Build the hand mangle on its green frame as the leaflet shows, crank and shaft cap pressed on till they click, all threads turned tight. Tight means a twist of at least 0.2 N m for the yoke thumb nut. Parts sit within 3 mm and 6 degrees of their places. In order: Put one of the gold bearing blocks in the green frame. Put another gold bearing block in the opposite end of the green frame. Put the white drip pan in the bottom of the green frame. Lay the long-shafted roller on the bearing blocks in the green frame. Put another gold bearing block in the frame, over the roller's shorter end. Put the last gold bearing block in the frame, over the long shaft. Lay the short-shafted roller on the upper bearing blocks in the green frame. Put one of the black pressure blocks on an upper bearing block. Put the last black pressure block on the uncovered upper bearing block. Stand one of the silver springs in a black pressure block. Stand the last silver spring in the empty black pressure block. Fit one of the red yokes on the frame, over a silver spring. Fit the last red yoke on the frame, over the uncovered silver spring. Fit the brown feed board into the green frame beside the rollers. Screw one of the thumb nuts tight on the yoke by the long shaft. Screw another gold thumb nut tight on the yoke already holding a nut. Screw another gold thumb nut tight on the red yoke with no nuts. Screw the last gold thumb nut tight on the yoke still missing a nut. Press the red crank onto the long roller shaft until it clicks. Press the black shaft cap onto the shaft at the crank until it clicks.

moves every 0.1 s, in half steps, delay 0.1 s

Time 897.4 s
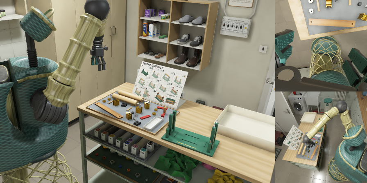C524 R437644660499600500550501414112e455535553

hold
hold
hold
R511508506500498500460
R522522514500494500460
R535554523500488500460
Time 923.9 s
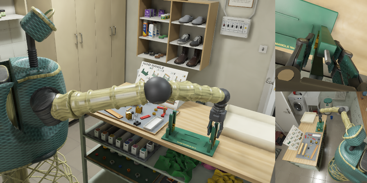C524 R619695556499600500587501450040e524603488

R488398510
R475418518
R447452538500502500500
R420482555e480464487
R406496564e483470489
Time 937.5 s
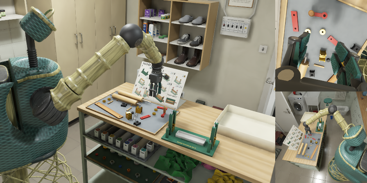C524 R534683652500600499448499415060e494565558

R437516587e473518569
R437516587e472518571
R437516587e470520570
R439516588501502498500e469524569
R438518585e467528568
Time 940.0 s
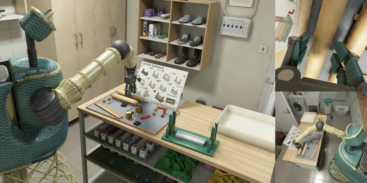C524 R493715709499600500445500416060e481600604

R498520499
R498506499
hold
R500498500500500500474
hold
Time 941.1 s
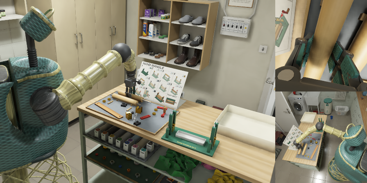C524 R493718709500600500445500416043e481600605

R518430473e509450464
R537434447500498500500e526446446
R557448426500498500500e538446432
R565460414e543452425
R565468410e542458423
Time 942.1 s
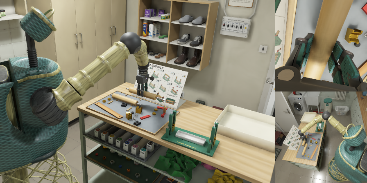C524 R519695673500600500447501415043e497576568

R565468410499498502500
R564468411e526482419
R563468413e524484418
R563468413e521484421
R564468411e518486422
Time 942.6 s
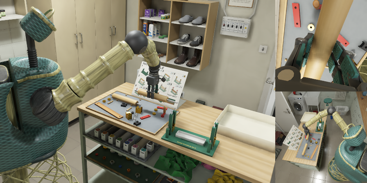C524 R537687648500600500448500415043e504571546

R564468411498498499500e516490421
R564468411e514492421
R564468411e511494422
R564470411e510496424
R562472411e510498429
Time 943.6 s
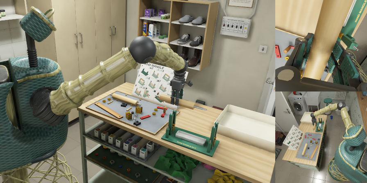C524 R572674599500600501450500414043e510571505

R566492408498498499500e507518443
R565492410e507518447
R558496418e506518454
R540504444e507516470
R520514470
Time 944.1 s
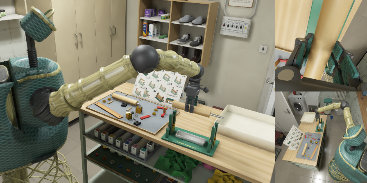C524 R589673576500600500450500413043e512577491

R508514488
R503508495
R501502494
R500500496
R499498502
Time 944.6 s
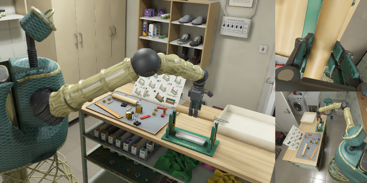C524 R591676572500600500450500413043e513578490

hold
hold
hold
hold
hold
R497522501
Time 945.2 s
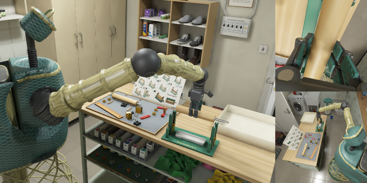C524 R591676572500600500450500413043e513578491

R497550501
R497578501e520532506
R496590503
R496586500
R495568502
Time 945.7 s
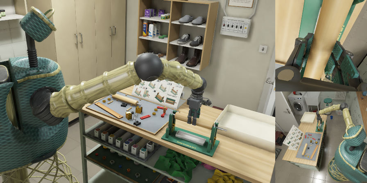C524 R591694573500600500450500413043e517585494

R495552502e514526503
R497540501e512524502
R500534500
R498530499
R497516501
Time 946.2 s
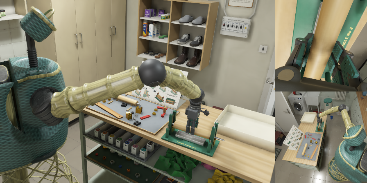C524 R590708573500600500450500413043e520591495

hold
hold
R500500500500500500515
hold
hold
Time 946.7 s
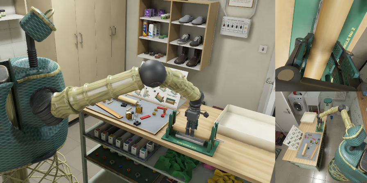C524 R590709573500600500450500413051e520591495

R497500501
hold
hold
hold
R499472502
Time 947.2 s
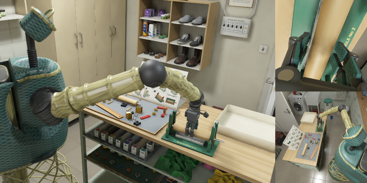C524 R590709573500600500450500413058e520591495

R495442506500500500485
R483416516500498500500e480462490
R470408527e477458493
R461408541500498500500e473452504
R452414549e471450512
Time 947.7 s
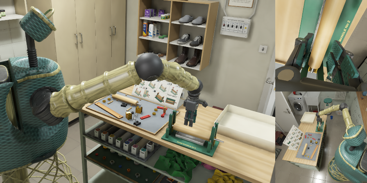C524 R585689578500600500451500413043e515580494

R446422556499496502500e473454518
R443430558e476458521
R435458565500496500500e480466530
R427482572e483472541
R422496577499496502500e487476547
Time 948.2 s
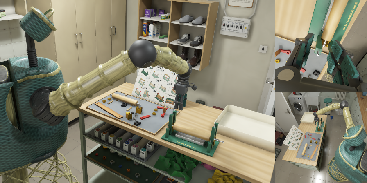C524 R568675595500600500454500411043e508570501

R424500578500496500500e489480551
R425514576500496500500e490486554
R424530573502496501500e493494557
R428536573502496501500e496498561
R428538573502496501500e495500565
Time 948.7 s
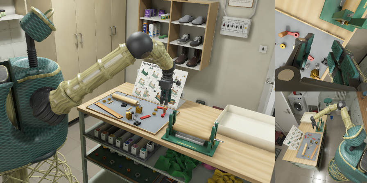C524 R548680615500600500457500410043e506566517

R427538572500496500500e495502567
R427536572500496500500e494504569
R429536571502496501500e490504571
R429538571502496501500e487506572
R427538572500496500500e486510574
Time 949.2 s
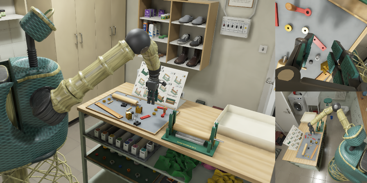C524 R528690635500600500461500408043e503567537

R427536572500496500500e485512576
R431536568e483512572
R439534561502496501500e484514566
R456538542e491516552
R476536524e499516533
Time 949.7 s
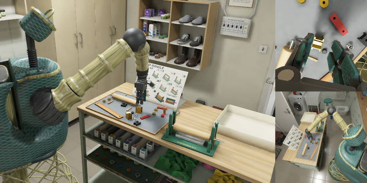C524 R511700651500600499464499407043e499571556

R491522509e502512514
R497508501e501504503
Re501500498
hold
R500504500
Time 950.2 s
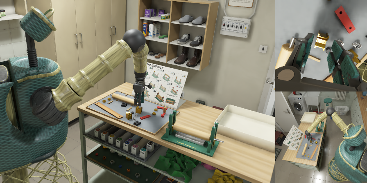C524 R510703652500600500464500407043e500572558

R501520498
R501536498
R500542500e508520515
R500536500e507518513
R500520500e503512506
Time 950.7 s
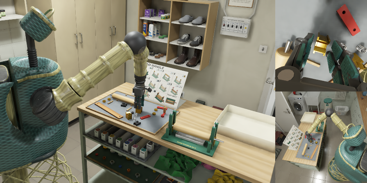C524 R510712652500600500464500407043e501576561

R500506500e501504503
Re500498500
R498500499501500498476
hold
hold
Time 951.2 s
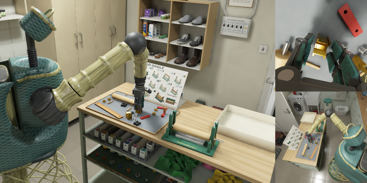C524 R510713652500600500464500407029e501576562

R500498500
hold
hold
R504470497
R509444491e500476466
R519430476502492501500e509476444
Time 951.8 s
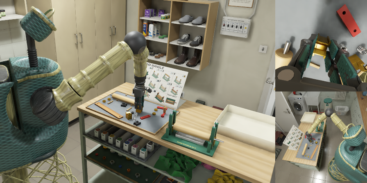C524 R511707651500600500464500407029e500573558

R531434462502482501500e516480430
R540446453504474502500e524490418
R543458448504466502500e531502415
R545462447504464502500e532508413
R545462447504464502500e529510414
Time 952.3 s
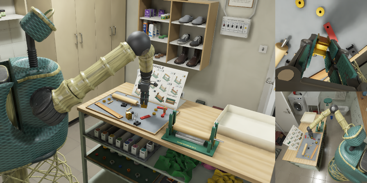C524 R522694639499600504489503401029e507571536

R543464448505464503500e526512415
R543464448505464503500e525516416
R545462447504462500500e523518417
R545462447504462500500e519522420
R546462445503464504500
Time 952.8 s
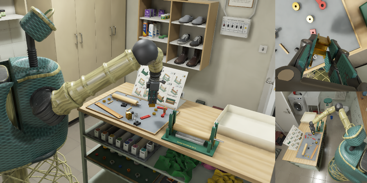C524 R534684624496600508523508403029e513576513

R547460443503464504500
R547460443503464504500
R547460443503464504500e512528434
R547460443504464505500
R549462444503464506500
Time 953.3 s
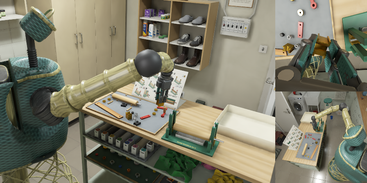C524 R547674609489599509554513417029e516583494

R546460445502462505500
R546462445503462504500e505522460
R547470443503464504500e507528461
R548484442503466504500e509530466
R545502449501470503500
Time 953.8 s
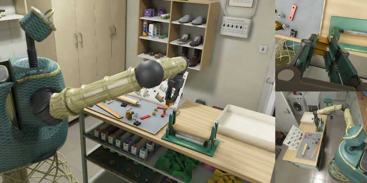C524 R560666593482598507578518440029e517590483

R536512460501474503500
R518520478499482502500
R504524493
R497520501
R499512502
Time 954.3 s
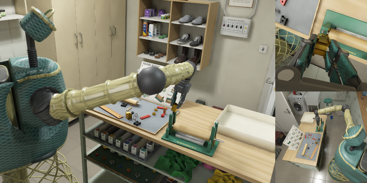C524 R566672587480598504585519451029e519593481

R499506502
hold
hold
hold
R498498499
hold
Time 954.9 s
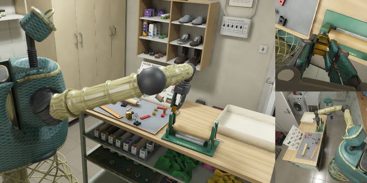C524 R566673587481598504585519451029e519594481

R498498499
hold
hold
R496502500502502501500
R494508499503502504500
R496510500
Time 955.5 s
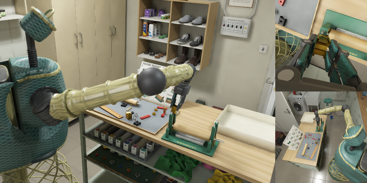C524 R565674587480598505585520451029e519595480

R499506502e504510497
R500504504
R500504504
R501504507
R500504509
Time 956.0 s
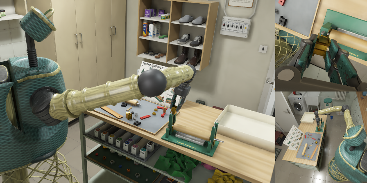C524 R565675587479598505584521451029e520596481

R496504507
R494502503
R492502503
R493500505
R491498504499500497500
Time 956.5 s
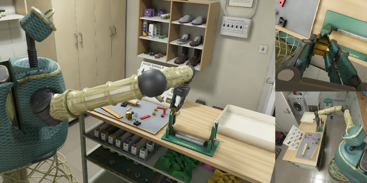C524 R565676588480598505584520450029e520595481

R489500503499498493500
R489502503499498488500
R487502503498500483500
R487504503497500480500
R490504502498500483500
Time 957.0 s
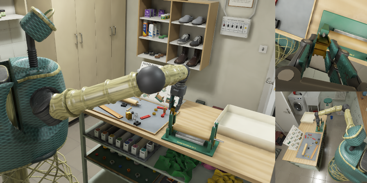C524 R563677588495600502587506451029e517591481

R493500501498500490500
R498498499
R498498499
hold
hold
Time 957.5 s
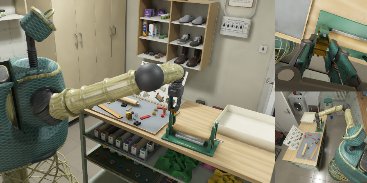C524 R562678588499600502587502451029e517589480

hold
R498518499e506514501
R497542501e512522504
R499564502e515526510
R499570502e515524515
R497560501e512522511
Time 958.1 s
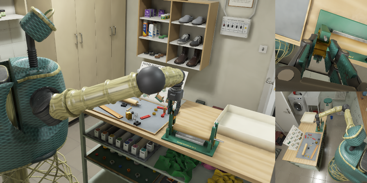C524 R562688588499600501587502450029e520595482

R498540499e509516505
R498516499
R498502499
hold
hold
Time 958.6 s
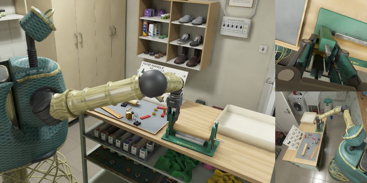C524 R562696588499600502587502450029e521597482

R499502502500500500511
hold
hold
hold
R498498499
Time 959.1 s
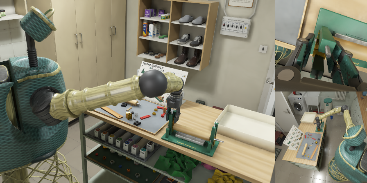C524 R562696588499600502587502450040e521597482

hold
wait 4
R501498503
hold
hold
hold
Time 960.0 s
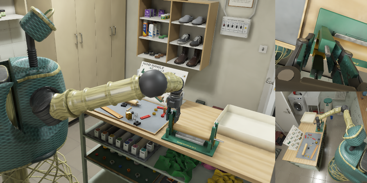C524 R562696588499600502587502450040e521597482

R498474499
R497446501
R499420502e484472492
R495410504500498500503e484470492
R477424513497490501500e486472497
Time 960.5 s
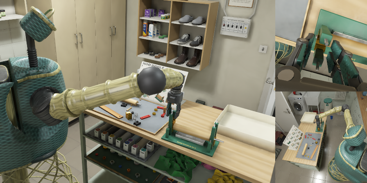C524 R562684588499600502587502451040e518591480

R455450526497482501500
R434478540500474500500
R421498549500468500500e501488525
R415518551500466500500e506496532
R415532551500466500500e508500538
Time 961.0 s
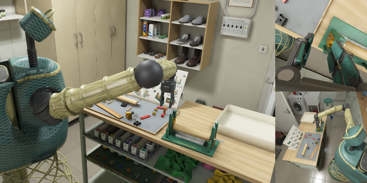C524 R547675597499600501596501471043e517587486

R417538547500466500500e508504540
R416536549500464500500e510506546
R415536551500464500500e510506550
R415538551500464500500e510506555
R416538549499464502500e508506558
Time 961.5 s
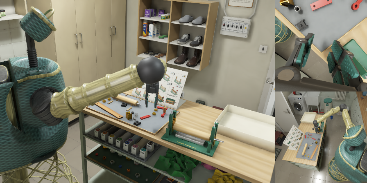C524 R524685611500600500600500503043e519587499

R417536547500464500500e507506560
R419536548500464500500e507510565
R418536550502464501500e505510568
R422536547502466501500e504512567
R427534541500470500500e502512566
